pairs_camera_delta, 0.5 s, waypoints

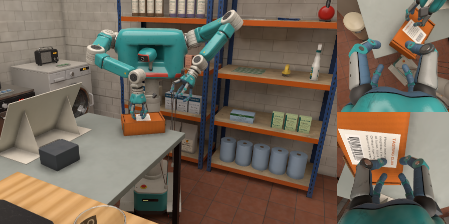R -159 20 1491, -1 94 34, -53 28 -80, 41, tips 0 -26 123, 28 0 123, 0 28 123, -28 0 124. L 52 -88 1506, -55 83 -7, -81 -55 -19, 70, tips 0 42 123, 41 0 123, 0 -41 123, -42 0 123. Base. Camera 1424, 2 -94 -34

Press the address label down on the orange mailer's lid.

R: position x=+25 y=-20 z=+81 rotation rx=+0.1 ry=+0.0 rz=+0.0 grip=+1 thumb thumb_x=+0 thumb_y=-1 thumb_z=+0 index index_x=+0 index_y=+0 index_z=+0 middle middle_x=+0 middle_y=+0 middle_z=+0 ring ring_x=+0 ring_y=+0 ring_z=+0 | L: position x=+0 y=+0 z=+0 grip=+1 thumb thumb_x=+0 thumb_y=+1 thumb_z=+0 index index_x=+0 index_y=+0 index_z=+0 middle middle_x=+0 middle_y=+0 middle_z=+0 ring ring_x=+0 ring_y=+0 ring_z=+0 | base forward=+0 left=+0 turn_left=+0.0
